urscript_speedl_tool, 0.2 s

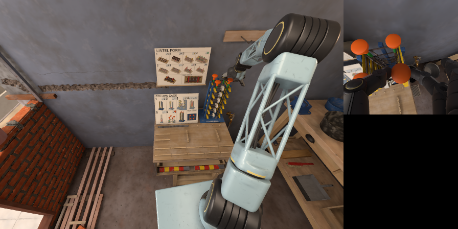R 458 597 916, 12 82 56, 98 0 -21, 36, tips 0 -30 175, 30 95 176, 0 29 177, -30 102 174. Base. Camera 1079, 0 74 68, 100 0 0

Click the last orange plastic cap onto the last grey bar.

speedl(in_tool([-0.034, -0.005, 0.052, 0.00, 0.00, 0.00]), a=5)
rq_move(220)
set_thumb([0.000, 0.000, 0.000])
set_index([0.000, 0.000, 0.000])
set_middle([0.000, 0.000, 0.000])
set_ring([0.000, 0.000, 0.000])
set_base([0.000, 0.000, 0.00])
